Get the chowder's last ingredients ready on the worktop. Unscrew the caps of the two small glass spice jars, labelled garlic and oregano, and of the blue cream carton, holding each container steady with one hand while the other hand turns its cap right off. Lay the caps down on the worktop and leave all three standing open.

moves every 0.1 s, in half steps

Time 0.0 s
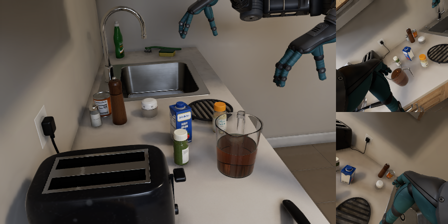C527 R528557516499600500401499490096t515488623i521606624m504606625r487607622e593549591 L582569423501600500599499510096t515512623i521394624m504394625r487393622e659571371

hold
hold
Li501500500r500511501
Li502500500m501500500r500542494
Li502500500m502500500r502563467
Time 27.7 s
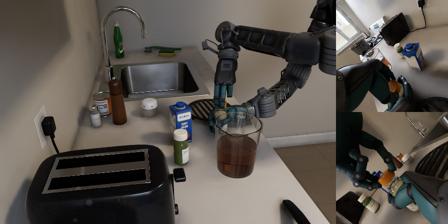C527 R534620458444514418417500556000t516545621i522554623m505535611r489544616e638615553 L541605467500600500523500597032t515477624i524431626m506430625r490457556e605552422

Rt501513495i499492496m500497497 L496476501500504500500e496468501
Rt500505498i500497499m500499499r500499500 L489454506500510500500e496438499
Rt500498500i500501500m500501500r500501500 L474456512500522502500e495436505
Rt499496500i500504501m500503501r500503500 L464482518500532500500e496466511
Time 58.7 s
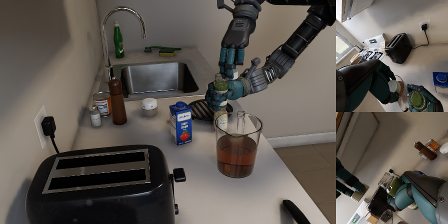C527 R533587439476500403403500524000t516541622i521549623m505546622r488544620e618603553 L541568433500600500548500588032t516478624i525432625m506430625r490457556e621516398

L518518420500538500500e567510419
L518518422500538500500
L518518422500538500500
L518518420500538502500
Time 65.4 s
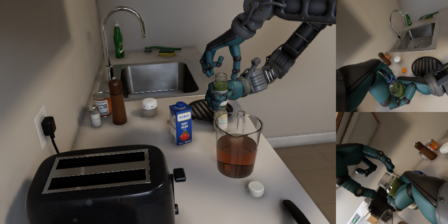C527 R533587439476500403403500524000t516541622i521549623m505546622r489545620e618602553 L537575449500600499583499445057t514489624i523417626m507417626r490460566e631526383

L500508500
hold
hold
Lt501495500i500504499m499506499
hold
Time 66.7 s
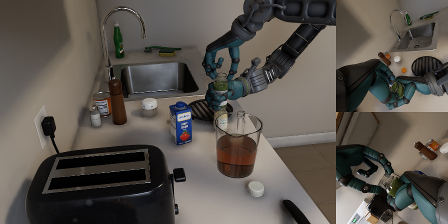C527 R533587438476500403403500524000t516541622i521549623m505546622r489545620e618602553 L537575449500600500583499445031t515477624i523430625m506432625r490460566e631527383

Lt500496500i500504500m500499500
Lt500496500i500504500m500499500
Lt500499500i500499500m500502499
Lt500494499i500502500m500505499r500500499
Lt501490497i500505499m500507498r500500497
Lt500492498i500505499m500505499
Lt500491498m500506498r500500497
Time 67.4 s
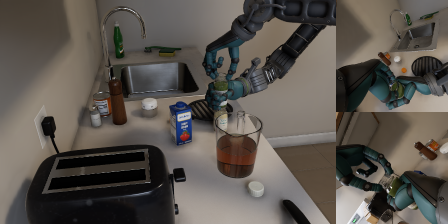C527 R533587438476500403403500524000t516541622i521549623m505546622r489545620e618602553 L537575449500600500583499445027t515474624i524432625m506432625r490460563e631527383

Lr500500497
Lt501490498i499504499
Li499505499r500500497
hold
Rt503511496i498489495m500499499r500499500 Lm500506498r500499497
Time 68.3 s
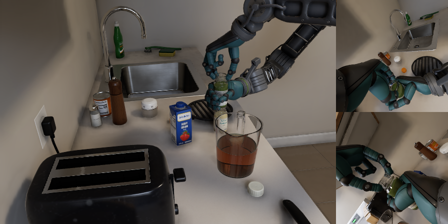C527 R533587439476500403403500524000t516538622i521552624m505548622r488547620e617602553 L537575449500600500583499445026t515474624i524432625m506432625r490458557e631527383

Rt500473502i501526501m500522503r500536501 Lt501488497r500499499
Rt500459500i500531502m500534503r500535501
Rt500465501i499534501m499536503r500533499
Rt499482500m499525501
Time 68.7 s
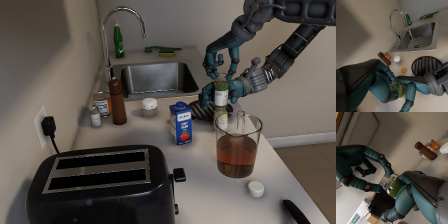C527 R533587439476500403403500524059t516505625i522581626m505578625r488583622e617602553 L537575449500600499583499445026t515474624i524433625m507433625r490457556e631527383

Rt501496500m499514500r500511500 Lt501487497
Rt500501500m500506499r500504500 Lt501486497
Ri500501500 Li499506499m499507498
Lm499508497
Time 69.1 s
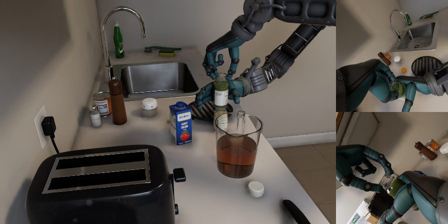C527 R533587438476500403403500524088t516495625i521598625m504598626r488599622e617602553 L537575449500600500583499445026t515474624i524432625m506433626r490457556e631527383

hold
hold
hold
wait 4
R503500517
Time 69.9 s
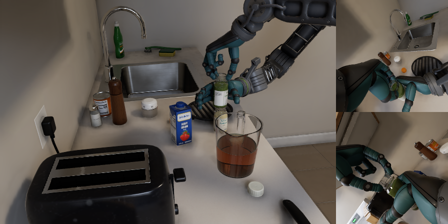C527 R533587438476500403403500524088t515495625i521598625m504599625r488599622e617602553 L537575449500600500583499445026t516474624i523432625m506433625r490457556e631527383

R510500545e501508551
R517502576e504512582
R522502595e509512599
R503500594504494499500e496494601
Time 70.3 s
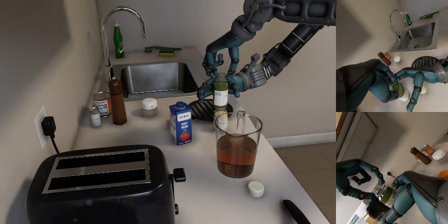C527 R535587449476500403403500524088t515495625i521598625m504599625r488599622e618604568 L537575449500600500583499445026t516474624i523432625m506433625r490457556e631527383

R470492576510486500500e457450594
R433484557516478499500e420402583 L488504490500492500500
R412482547520474500500 L466512474502478500500e495492507
R409484541523474498500 L452520463502466500500e488494512
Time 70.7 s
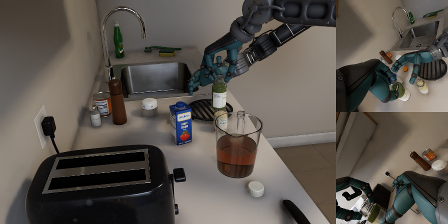C527 R529586463487508401401499513088t515495625i521598625m504599625r488599622e605588584 L536576448501600500585499448026t516474624i523432625m506433625r490457556e630526384

R416486536521476498500 L447522458500460500500e485494516
R425486531519480497500 L447524458500460500500
R438490528514482499500 L447524456500460500500
R449488521512486500500 L447524456500460500500
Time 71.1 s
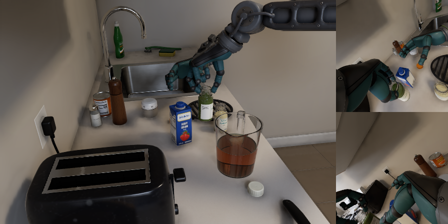C527 R512583471504522403400499495088t515495625i521598625m504599625r488599622e593559585 L524582438501600501597500477026t516474624i523432625m506433625r490457556e626526387

R460492517512490500500 L447524456500460500500
R474494510508492499500 L450524461500460502500
R487498504504496499500 L456524464500462502500
L461530469498464500500
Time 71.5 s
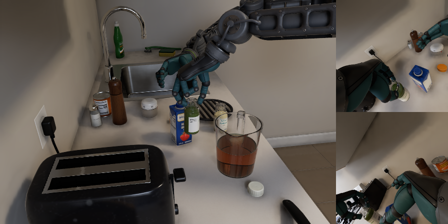C527 R506582474510527404401500489088t515495625i521598625m504599625r488599622e590549580 L515586431500600501600500501026t516474624i523432625m506433625r490457556e621528393

L463538469498468500500
L470548476500476500500e477514528
L479556482500484500500
L488556490500490500500
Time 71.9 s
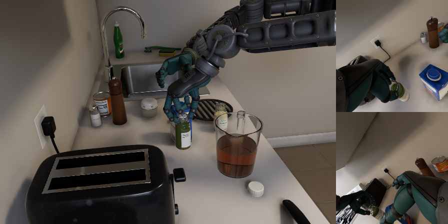C527 R506582473510527404401500490088t515495625i521598625m504599625r488599622e590549580 L508595425500600501598499521026t516474624i523432625m506433625r490457556e616531399

L492552497500492502500t500486496i499507498m501507498
L496540499500494502500
L498530498500496500500
L498518498500498500500
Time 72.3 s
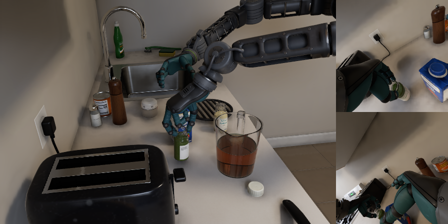C527 R506582473510528404401500490088t515495625i521598625m504599625r488599622e590549580 L507604424500600501596500526026t515474624i523433625m507433626r490457556e615535400

hold
hold
L500500500
hold
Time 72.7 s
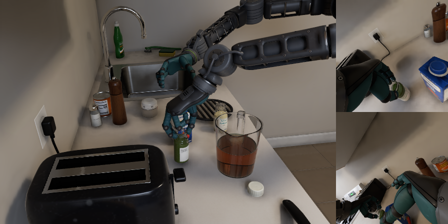C527 R506582473510527404401500490088t515495625i521598625m504599625r488599622e590549580 L507606424500600501596500527026t515474624i523433625m507433626r490457556e614536401

L500502500
L500504500
L500508500
L500508500
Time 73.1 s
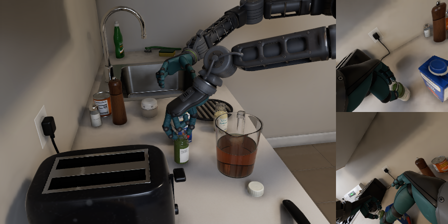C527 R506582473510527404401500490088t515495625i521598625m504599625r488599622e590549580 L507607424500600501596500527026t515474624i523433625m507433626r490457556e614536401

L500508500
L500510500
L500500500
hold
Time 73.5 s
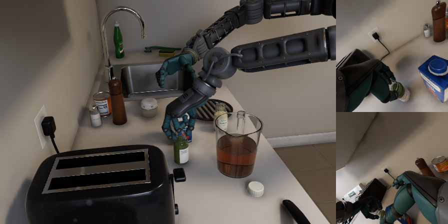C527 R506582473510527404401500490088t515495625i521598625m504599625r488599622e590549580 L506608424500600501596500527026t515474624i523433625m507433625r490457556e614537401

Lt502487497
hold
hold
hold
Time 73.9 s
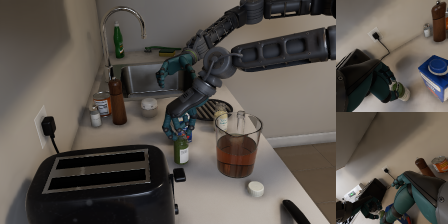C527 R506582473510527404401500490088t515495625i521598625m504599625r488599622e590549580 L506608424500600501596500527026t516474624i523433625m507433625r490457556e614537401

Lt500487497
L500500498500498500500t500494499i499503499m500503499
Lt500501500i500499500m500499500
Lt500502500i500497500m500497500
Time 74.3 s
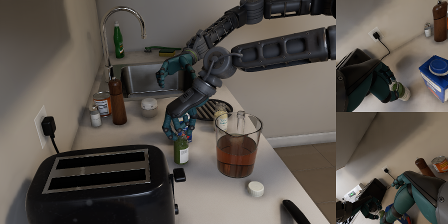C527 R506582473510527404401500490088t515495625i521598625m504599625r488599622e590549580 L507608424500600501596500528029t516475624i523431625m507432626r490457556e614537401

Lt500504500i500496500m500496500
Lt500509500i500491500m500489500r500501503
L500496502t499508500i500492500m500491500r500502506
L500472502i500495500m500495500r500503506
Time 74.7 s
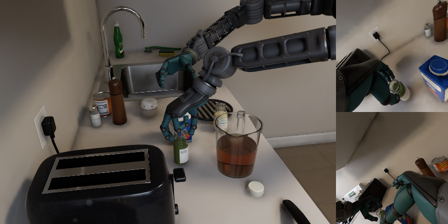C527 R506582473510527404401500490088t515495625i521598625m504599625r488599622e590549580 L507607424500600500596500528046t516483624i524423625m507422626r490459560e614537401

L502440502r500501506
L501414508r500500504
L503408519500504500500r500500503e506460499
L503422531500520500500r500500502e504466501
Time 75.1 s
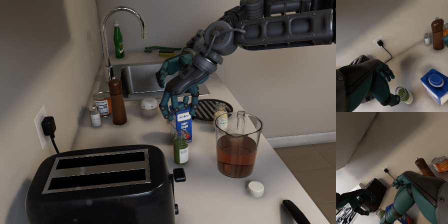C527 R506582473510527404401500490088t515495625i521598625m504599625r488599622e590549580 L507590426500600500597500526047t515485624i523422625m507422626r490460565e615531400

L503440539500540500500
L503450549500550500500
L504450558500552500500
L502450565500554500500
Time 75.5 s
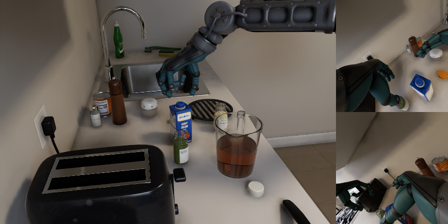C527 R506582473510527404401500490088t515495625i521598625m504599625r488599622e590549580 L507580437500600500600500491047t515485624i523422625m507422626r490460566e616528400

L502450565500554500500
L504452560500550502500
L504454556500546502500e485494526
L504462547498540500500e485494530
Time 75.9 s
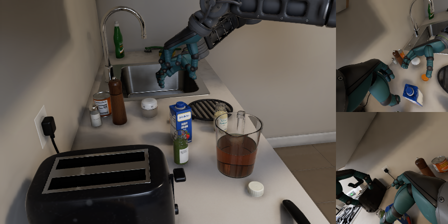C527 R506582473510527404401500490088t515495625i521598625m504599625r488599622e590549580 L508571448500600500592500461047t515485624i523422625m507422626r490460566e613528404

L502466543500534500500e485496530
L502476533500528500500
L502482525500522500500
L501488514
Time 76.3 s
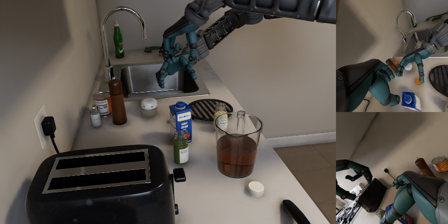C527 R506582473510527404401500490088t515495625i521598625m504599625r488599622e590549580 L508565456500600500581500442047t515485624i523422625m507422626r490460566e611528409

L501496506500504500500
hold
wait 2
R500510500e500510500 L498508500e500508502
R500524500e500524500 L500524500e500522500
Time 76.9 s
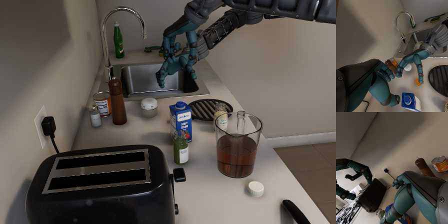C527 R506583473510527404401500490088t515495625i521598625m504599625r488599622e590550580 L508566456500600500581500442047t515485624i523422625m507422626r490460566e610528410

R500542500e500540500 L500542500e500538500
R500552500e500550498 L502552500e500548498
R500554500e500554500 L500554500e500550498
R500550500e500550500 L500550500e500548498
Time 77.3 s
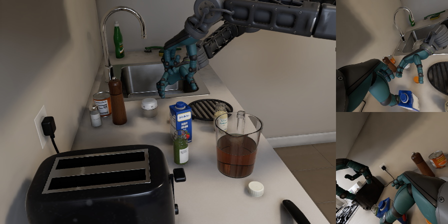C527 R506593473510527404401500490088t515495625i521598625m504599625r488599622e591559580 L508576456500600500581500442047t515485624i523422625m507422626r490460566e610537410

R500542500e500544500 L500542500e500544500
R500542500e500542500 L500540500e500542500
R500536500e500536502 L500536500e500538502
R500522500e500524502 L500522500e500528502
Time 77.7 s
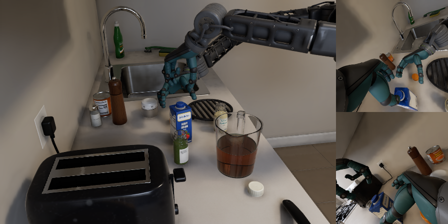C527 R506601473510527404401500490088t515495625i521598625m504599625r488599622e591568580 L508583456500600500581500442047t515485624i523422625m507422626r490460566e610546410

R500506500
hold
hold
hold
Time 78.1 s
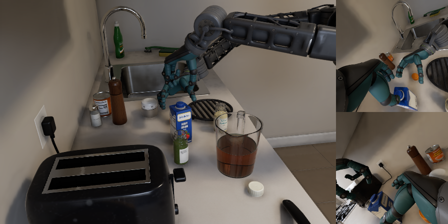C527 R506602473510527404401500490088t515495625i521598625m504599625r488599622e590569580 L508585456500600500581500442047t515485624i523422625m507422626r490460566e610547410

R501502496t500501500i500499500m500499500 L500504498t500499500i500501500m500502499
R496506475t500503500i500498500r500498500 L497512493t500496500
R494512452500498500500t500511501i500494501m500497500 L494520491t501487499i500506500m499506499r500500498
R497516437t500504500i500498500m500498500 L492524488t500495500i500502500m499502500r500500499
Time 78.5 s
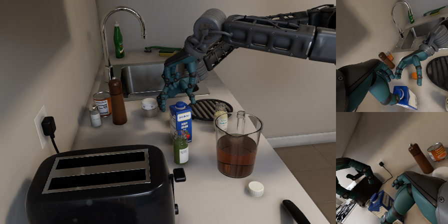C527 R506603469511527404401500489082t515499625i521595626m504597625r488597622e590570575 L508587455500600500581500442040t515480624i523424625m507425625r490460566e610549410

R497516438500498500500t500498500i500501500 L494522491500502500500t501487498i500507499m500507499r500500498
R501516447 L497522495t499505500i500499500m500499500r500500501
R504514456 L498520498m500498501
R504510464 L498518498
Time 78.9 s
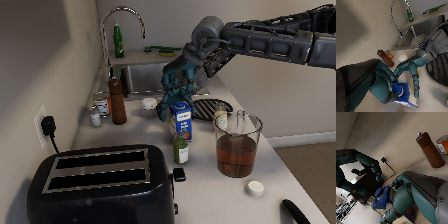C527 R506607458512527405401500488084t515497625i521596626m504596625r488597622e590573564 L507591454500600500581500441036t515478624i524426625m506427625r490460565e610551410

R503508472 L498516498r500500501
R501506484 L500510500
hold
hold
